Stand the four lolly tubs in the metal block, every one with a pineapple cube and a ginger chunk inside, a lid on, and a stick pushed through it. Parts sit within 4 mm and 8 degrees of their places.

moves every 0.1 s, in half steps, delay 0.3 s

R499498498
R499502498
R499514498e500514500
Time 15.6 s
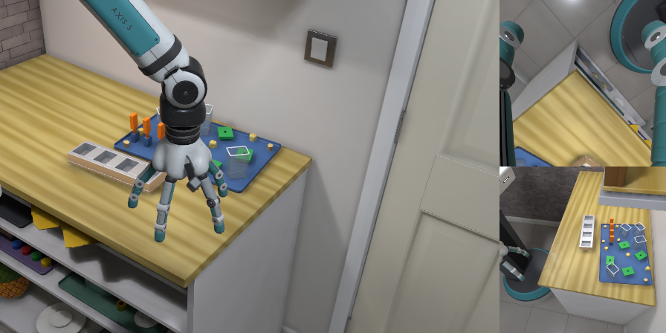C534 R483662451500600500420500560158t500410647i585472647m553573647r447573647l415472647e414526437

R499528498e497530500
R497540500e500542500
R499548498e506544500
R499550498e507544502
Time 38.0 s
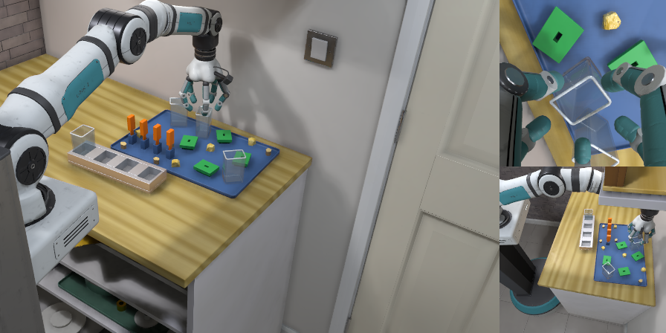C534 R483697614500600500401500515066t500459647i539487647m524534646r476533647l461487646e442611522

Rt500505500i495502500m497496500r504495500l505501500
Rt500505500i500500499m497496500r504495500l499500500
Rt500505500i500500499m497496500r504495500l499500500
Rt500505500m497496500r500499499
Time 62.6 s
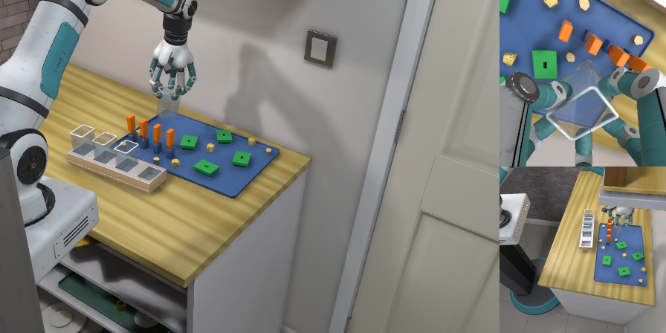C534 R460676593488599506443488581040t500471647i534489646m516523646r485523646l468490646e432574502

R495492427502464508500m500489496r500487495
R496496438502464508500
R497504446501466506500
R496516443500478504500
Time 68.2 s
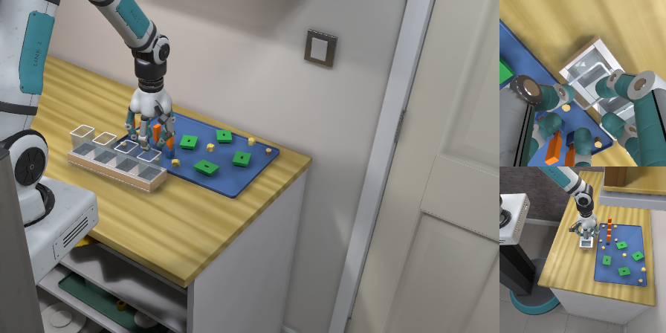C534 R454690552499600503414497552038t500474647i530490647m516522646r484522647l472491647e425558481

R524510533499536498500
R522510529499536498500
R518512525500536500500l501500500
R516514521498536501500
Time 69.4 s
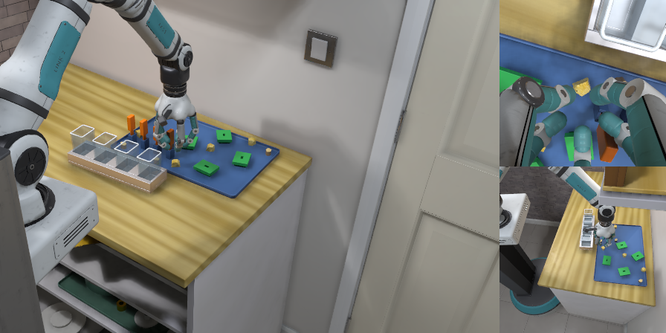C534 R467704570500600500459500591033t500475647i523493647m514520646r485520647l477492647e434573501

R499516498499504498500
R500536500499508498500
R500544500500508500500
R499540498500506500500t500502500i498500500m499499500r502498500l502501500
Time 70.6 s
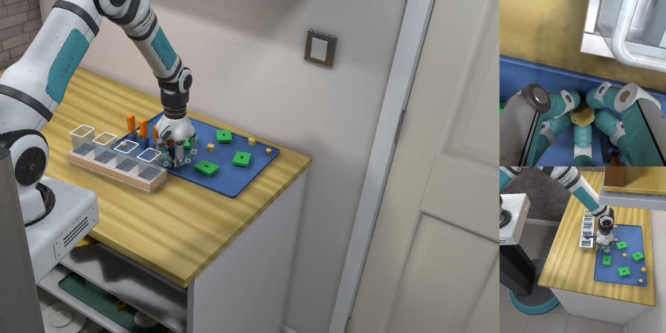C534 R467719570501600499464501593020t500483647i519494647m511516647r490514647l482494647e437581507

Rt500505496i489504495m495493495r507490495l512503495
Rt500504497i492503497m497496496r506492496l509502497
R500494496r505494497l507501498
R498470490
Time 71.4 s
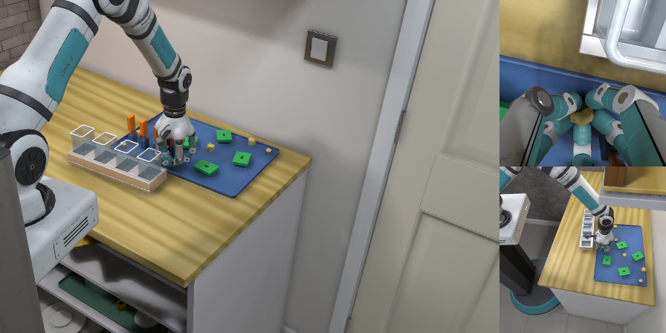C534 R466716570501600499464501593015t500485647i517494647m509513646r490512647l484496647e437579506

R433424484t500506497i491503496m496495497l509500496
R412450494r507493496
R399474505
R394490509
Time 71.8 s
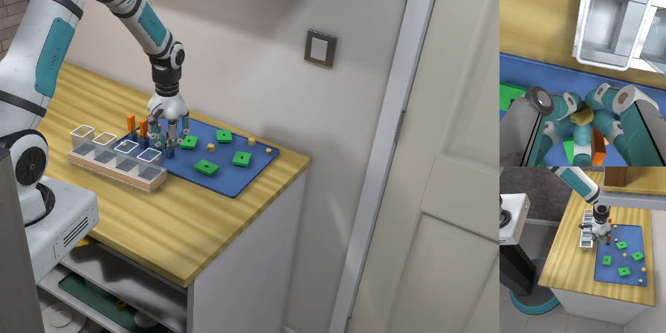C534 R461698565501600500464500593015t500485647i517494647m509513646r490513647l484496647e430567495

R393496512r507493495l509499496
R393500512
R393502512
R397502510
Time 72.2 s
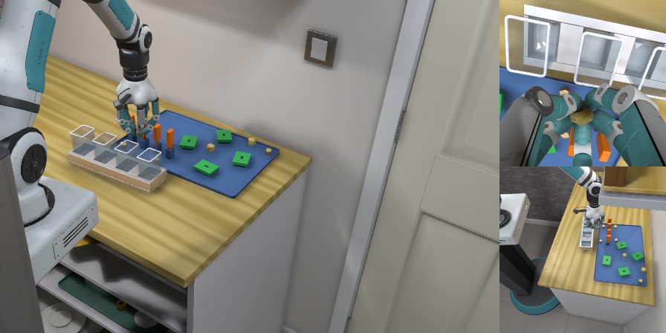C534 R440691566501600500464501593015t500485647i517494647m509513646r491512648l484496647e420562491

R403506509
R420514508
R441520505
R468514502
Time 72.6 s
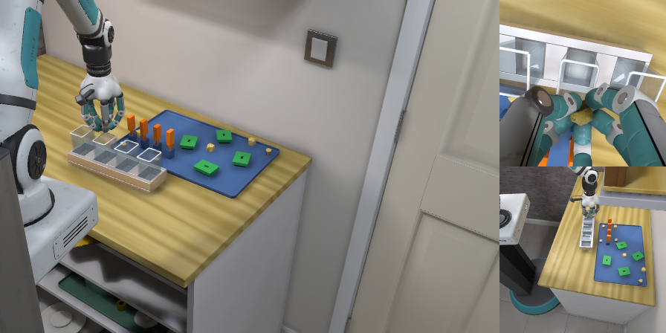C534 R417692569501600499464501593015t500485647i517494647m509513646r491512647l484495647e411562492

R490504498
hold
hold
R503500497t500505497i493503497m498496498r505495497l507499497
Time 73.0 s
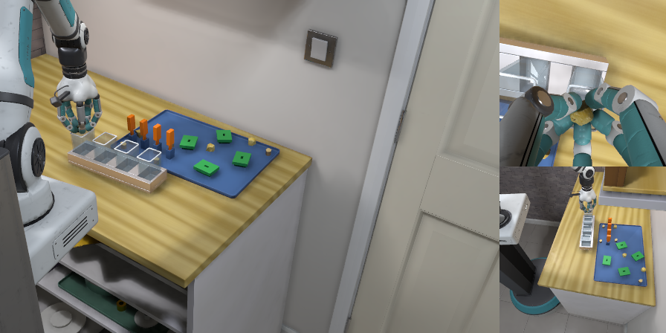C534 R404695570501600499464501593015t500485647i517494647m509513646r491512647l484495647e406564495

R504500498503500501500t500502499i497501499m499499499r502498499l502500499
Rt500499500i501500500m500501500r500501500l499500500
Rm500501500
Rt500499500m501501500r500501500
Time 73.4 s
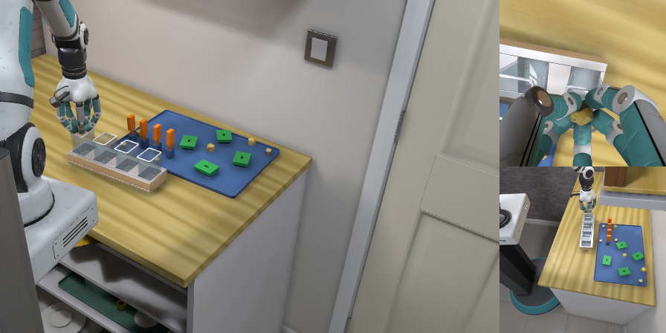C534 R404695570501600499464501593015t500484647i518494647m509513646r491512647l484495647e406564495

R504492498t500499500i501500500r499501500l499499500
R521478502t500497500i503499500m502502500r498502500l497498500
R544464509t500495499i505498499m503504500r496505499l495497499
R574472517500498500500i503499499l496498499
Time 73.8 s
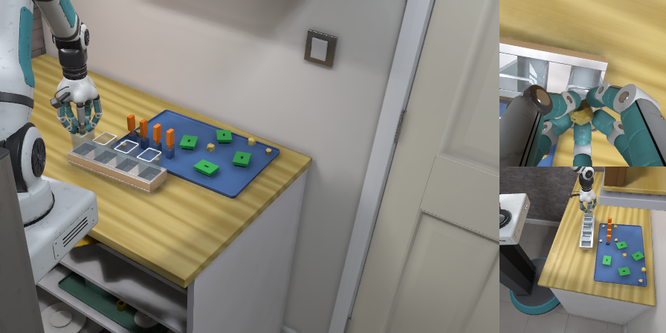C534 R404696570501600501464500593018t500483647i519493648m510514646r490514648l482496647e407564495

R597488524i501500499r498503499
R608500525500498500500t500499500l499500500
R609504527500498500500i499501500
R607504528500498500500
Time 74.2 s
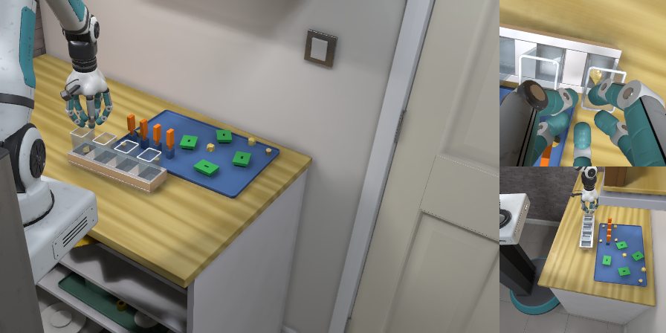C534 R413690573500600501464500593026t500479646i522492647m512517646r487517647l479493646e410563493

R607504526500498500500l501500500
R608504525
R608504525501498497500
R609504527
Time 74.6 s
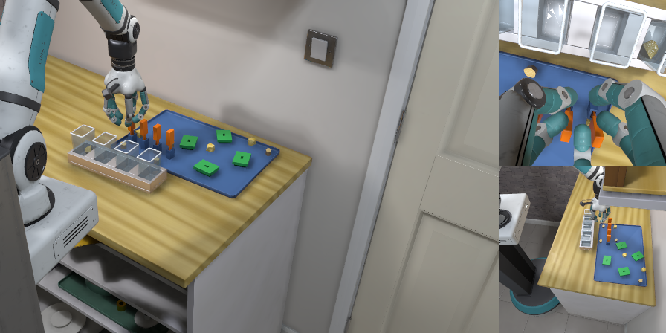C534 R436691579500600500462500593029t500478646i522493647m513518646r486518647l478493646e419567499

R607504526502498499500
R607508526500496500500
R602514526
R592526524
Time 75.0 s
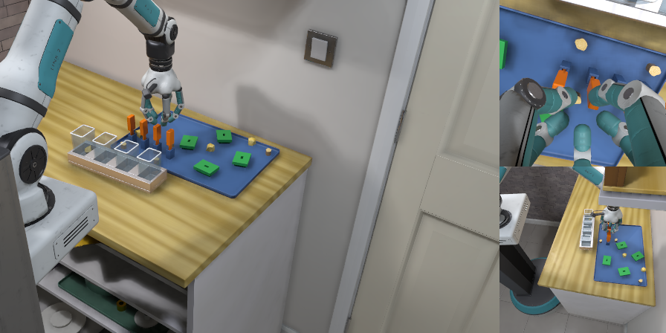C534 R459692585500600500461500592029t500478646i522493647m513518646r486518647l479493646e430574504

R579536519
R561546514
R544548509
R523530503
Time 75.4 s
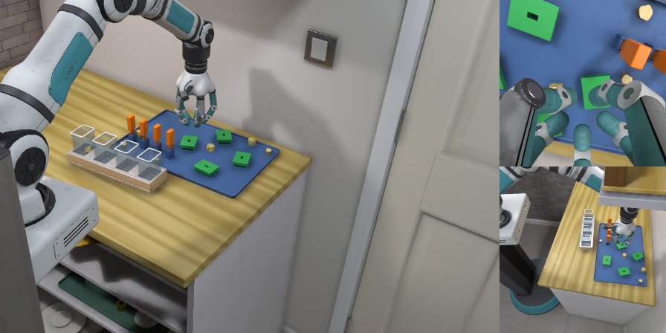C534 R480696591500600499459500591029t500478646i522493647m513518646r486518647l479493646e440586510

R506508499
hold
hold
hold
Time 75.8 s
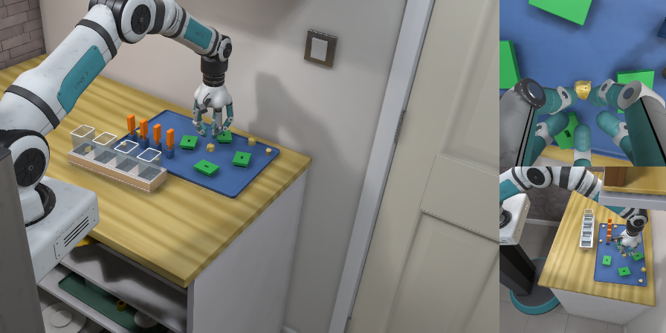C534 R490705593500600499459500591029t500478646i522493647m513518646r486518647l479493646e446596514

hold
R499518498
R500538500
R500546500
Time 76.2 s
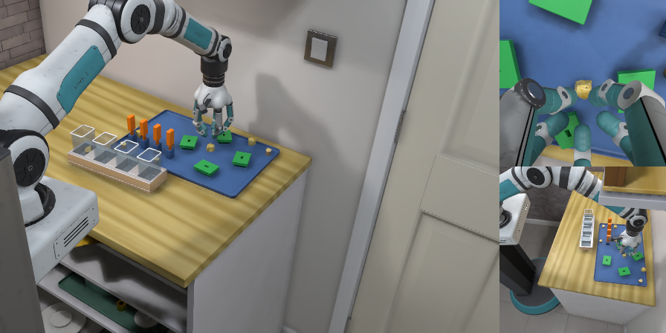C534 R490705593500600500460500591029t500478646i522493647m513518646r486518647l479493646e446596513

R500542500502498499500t500501500i498500500m499499500r501499500l501500500
R499538498t500504500i495501500m497497500r503496500l504501500
R498532496t500504500
R499518498t500505500i495502500m497496500r503496500l504501500
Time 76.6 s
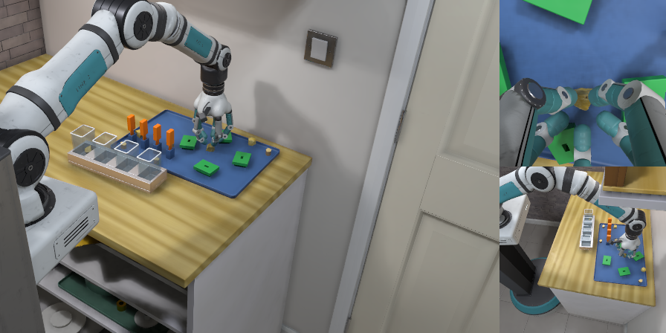C534 R490713594500600500459500591029t500478646i522493647m513518646r486518647l479493646e447600515

Rt500505500i495502500m498496500r504496500l505502500
Rt500503500i499500499m498496500r501500499l500501500
Rt500499500m497496500l499500500
Rm497496500
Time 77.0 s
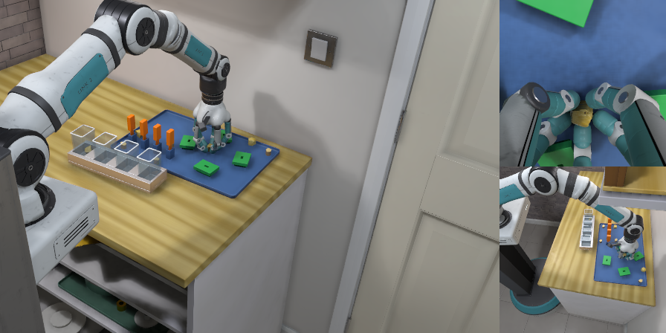C534 R490719594500600500459500591021t500482647i518494647m510515646r489515647l482494647e448603517

Rm497496500l499499500
Rm497495500
Rt500504498i497502498m497497497r502497498l505502497
Rt500507497i493503497m495494495r504493497l510503496
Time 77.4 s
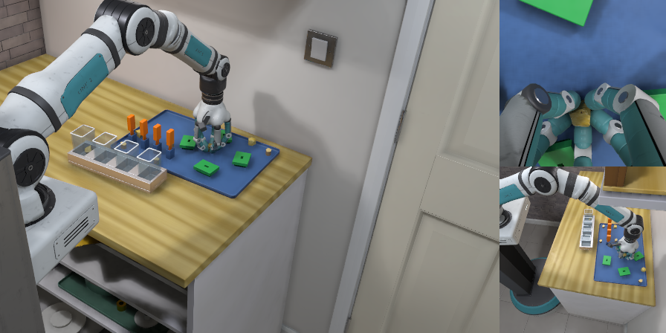C534 R490719594500600500459500591017t500482647i517494646m508511647r489515646l482494647e448603517

R499496494r504494497
R492476484t500505498
R484452470
R474430457
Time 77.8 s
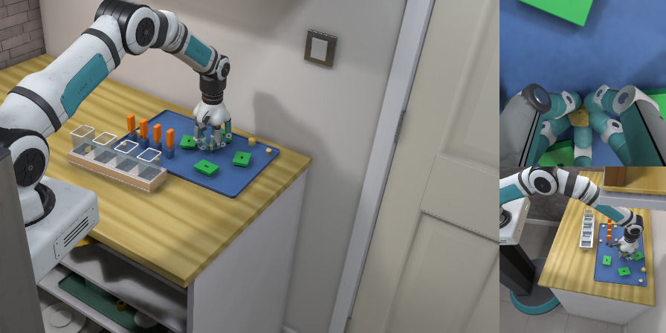C534 R490719594500600500459500591013t500484646i515495645m507509646r490514646l483494647e448603517

R465420448
R452420447
R439430449
R422446455
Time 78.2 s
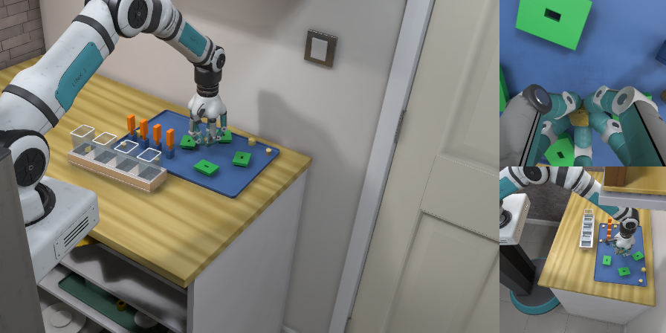C534 R486708587501600501459500591013t500484646i515496645m507509646r491514646l483494647e445592512

R411460460
R403474466
R400482469
R397486473
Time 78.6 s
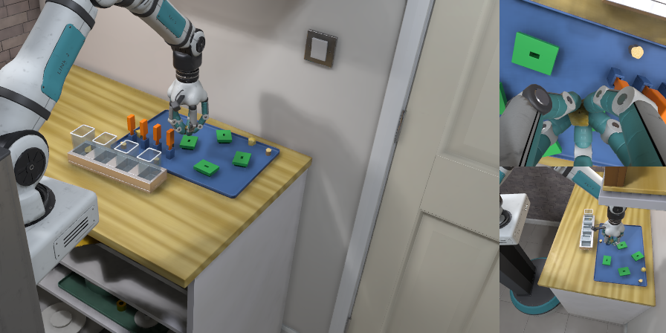C534 R471695577501600501459499591013t500484646i515496645m507509646r491514646l483494647e436575502

R397486473
R399488472i495501497m496496497r504495497
R401490471
R405498471
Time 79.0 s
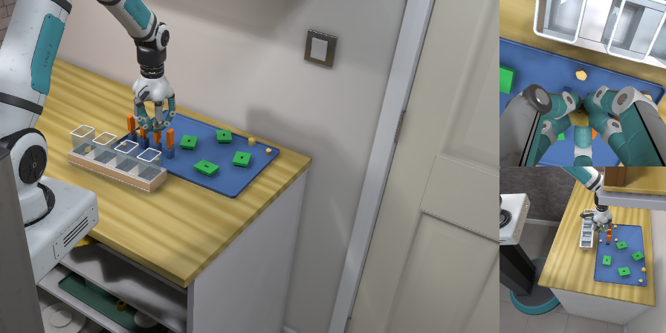C534 R450691571501600501459500591013t500484646i515496645m507509646r491514646l483494647e426566495

R413508474
R433522478
R452532482
R477524489
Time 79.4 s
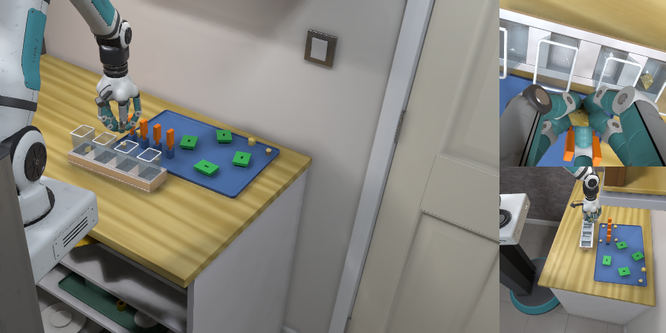C534 R429690565501600501459500591013t500484646i515495645m507509646r491514646l483495647e416561489

R493508494
hold
hold
R501498497500502500500t500503499i496501498m497497498r503496498l506502497
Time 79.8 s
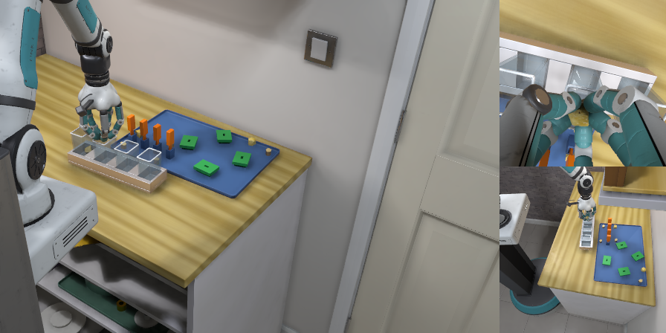C534 R420696563501600500459500591013t500484646i515495645m507509646r491514646l483495647e413561490

R502500499498502501500t500501499i499500499m499499499r501499499l502501499
Rt500499500i501500500m500501500r500501500l499500500
Rm500501500r499501500
R501494497t500499500i501500500m500501500l499499500
R504490498t500499500m500501500r499501500
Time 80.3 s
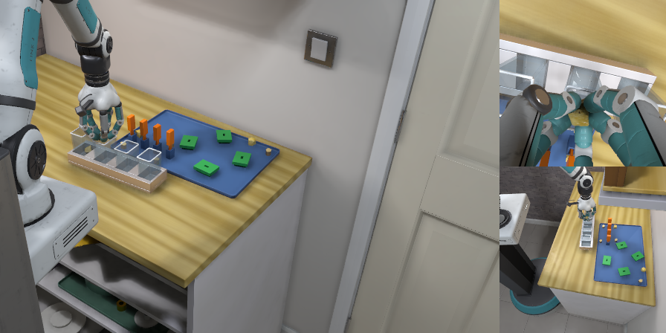C534 R420696563500600500460500591014t500483647i515495645m507509647r491514646l483495647e413561491

R522476505t500497500i503499500m502502500r498502500l497499500
R544466515t500499500i501499500m501501500r499501500l499500500
R574474527504498498500t500496500i505498501m503505500r497503500l496499500
R594492536505494496500t500496500i506498501m506508500r497504501
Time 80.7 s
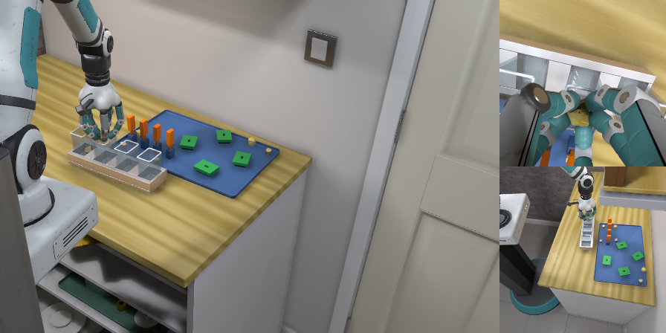C534 R420695563500600499459501591017t500482647i516495645m508510647r490515646l481494647e413561490

R604502540506494495500t500496500i505498501m505508500
R607504541506494495500r498502501
R607506541506494495500
R606506539506494495500t500499500
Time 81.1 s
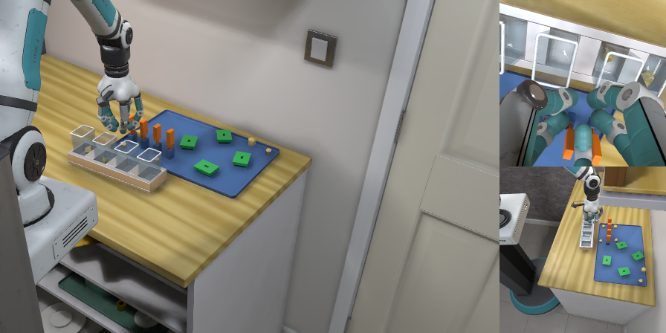C534 R434691569501600501458499591025t500478647i520494646m511514647r488518646l478493647e418562491

R604506540506494495500
R604504540506494493500
R605506542506494493500
R607506541506494495500
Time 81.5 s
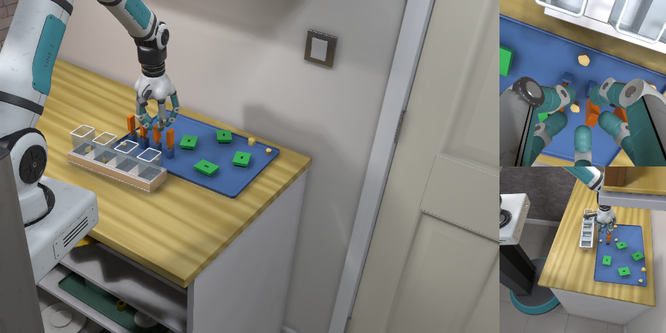C534 R457692578504600505454497589032t500476647i523493646m514519647r486520647l477493647e427568498

R606506539506494495500
R604506540508494494500
R604506540508494494500
R603508541508494494500
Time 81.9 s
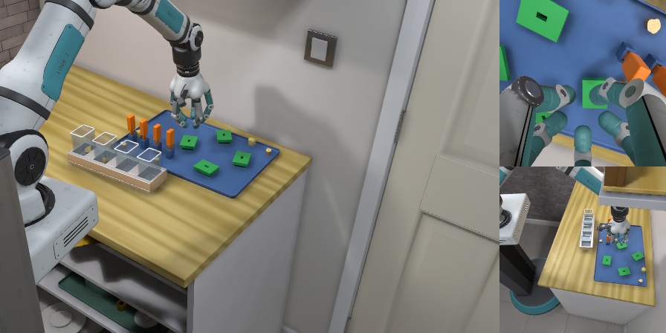C534 R479694587507599509449496586033t500475647i523492646m514520647r486520647l477493647e437577504

R596516537506494495500
R586524533505496496500
R569534525503498497500
R550538519
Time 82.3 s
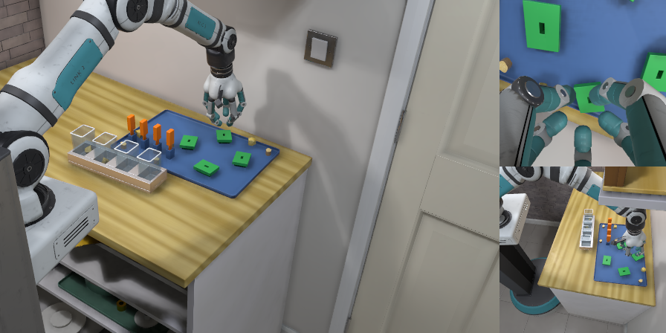C534 R502696597510598514445493584033t500475647i523492646m514520647r486520647l477493647e447590509

R527526510
hold
hold
hold
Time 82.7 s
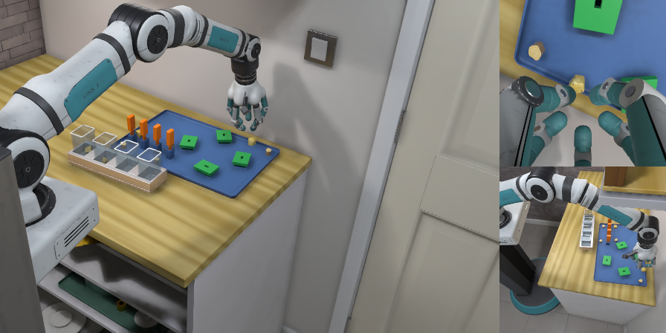C534 R517703603511598516443493582033t500475647i523492646m514520647r486520647l477493647e455606513

hold
hold
R501518502
R503536503502498499500
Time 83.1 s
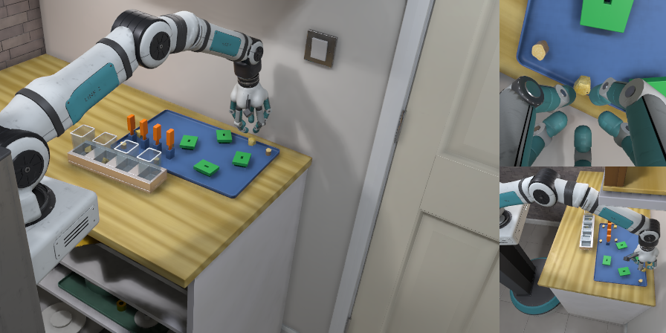C534 R518704603512598516444493582033t500475647i523492646m514520647r486520647l477493647e456608514

R504546505
R506540504t500502500i499500500m499498500r501498500l503501499
R503538503t500505500i496501500m497496500r503496500l506502499
R503532503m497496500r503495500
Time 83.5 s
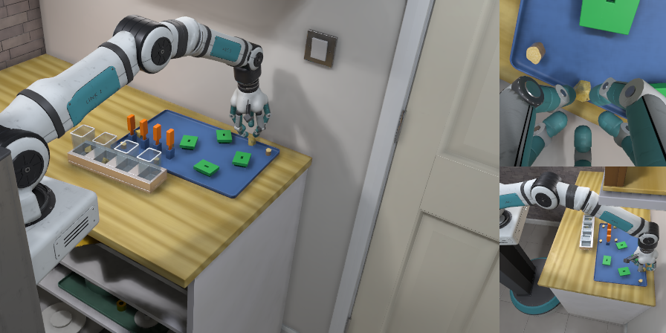C534 R519709604512598517443493582033t500475647i523492646m514520647r486520647l477493647e457611514

R501518502t500505500i496502500m497496500r503495500l505501500
R500508500t500505500i495502500m497495500r503495500l505501500
R499500498t500505500m497495500r504495500l505501500
R498502496t500505500i495501500m499499499r504495499l502501500
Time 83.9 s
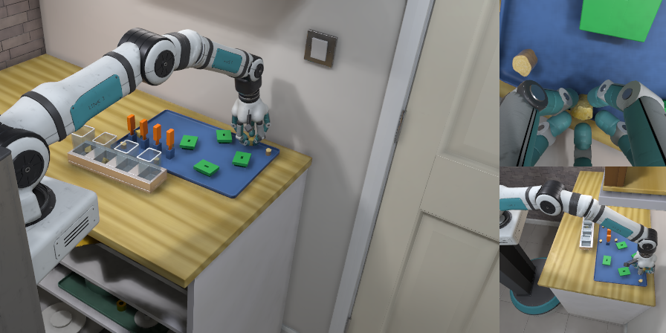C534 R520717605512598517443493582024t500480647i520493646m512516647r488516647l482494646e458618516

Rt500505500i495502500r501499499l499500500
Rt500503498i496501497m496495496r504495496l505502497
Rt500504497i493502495m493491495r507491494l509503495
hold
